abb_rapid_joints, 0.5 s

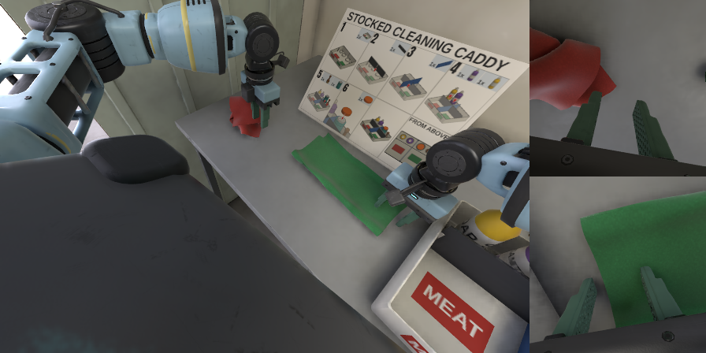R joints 128 13 -117 85 103 -64 79, 534 -41 833, 0 4 -100, 22 98 4, 50. L joints 123 58 -99 94 91 -85 -161, 535 367 893, 1 2 -100, -30 -95 -2, 36. Torso joints 387. Base. Head 40 54. Camera 176 47 1280, 44 38 -81, 65 -76 0
T_ROB_R: MoveAbsJ [127.9,12.8,-117.3,84.6,103.4,-64.0,79.2], vmax, fine, tool0;
T_ROB_R: g_MoveTo 49.8;
T_ROB_L: MoveAbsJ [122.8,58.0,-99.0,94.2,90.8,-85.0,-161.3], vmax, fine, tool0;
T_ROB_L: g_MoveTo 36.2;
Set_torso [386.9];
Set_base [0.0,0.0,0.0];
Set_head [40.2,54.4];

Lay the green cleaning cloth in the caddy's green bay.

T_ROB_R: MoveAbsJ [126.4,12.5,-115.9,83.6,103.1,-61.7,78.9], vmax, fine, tool0;
T_ROB_R: g_MoveTo 16.3;
T_ROB_L: MoveAbsJ [122.8,57.9,-98.9,94.0,90.9,-85.0,-161.5], vmax, fine, tool0;
Set_base [0.1,0.0,0.0];
